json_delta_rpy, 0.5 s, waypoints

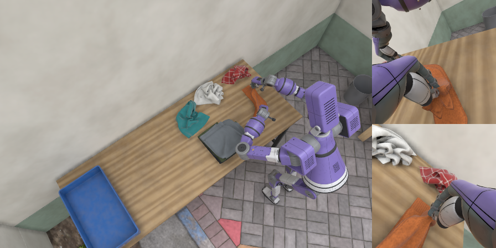R 667 -122 88, -1 0 -100, 100 5 -1, 0, tips 13 54 119, 22 55 124, 4 56 124, -13 53 122. L 453 -3 91, 0 1 -100, -57 82 1, 0, tips 17 -48 121, 22 -60 127, 5 -52 124, -12 -50 122. Base. Camera -21 960 1983, 37 -23 -90, -60 -80 -5

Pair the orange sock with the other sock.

{"right": {"position": {"x": 6.5, "y": 11.2, "z": -42.8}, "rotation": {"roll": 0.4, "pitch": -0.4, "yaw": 0.0}, "thumb": {"thumb_x": 6.4, "thumb_y": 21.7, "thumb_z": -14.2}, "index": {"index_x": -2.0, "index_y": -17.3, "index_z": -8.4}, "middle": {"middle_x": 0.8, "middle_y": -9.4, "middle_z": -4.5}, "ring": {"ring_x": 0.0, "ring_y": 0.4, "ring_z": 0.0}}, "left": {"position": {"x": 6.1, "y": 10.9, "z": -45.4}, "rotation": {"roll": -0.1, "pitch": -0.1, "yaw": 0.0}, "thumb": {"thumb_x": 2.8, "thumb_y": -26.9, "thumb_z": -16.4}, "index": {"index_x": -2.4, "index_y": 27.5, "index_z": -12.6}, "middle": {"middle_x": 0.2, "middle_y": 8.1, "middle_z": -4.2}, "ring": {"ring_x": 0.0, "ring_y": 0.1, "ring_z": 0.0}}, "base": {"forward": 0.0, "left": 0.1, "turn_left": 0.0}}
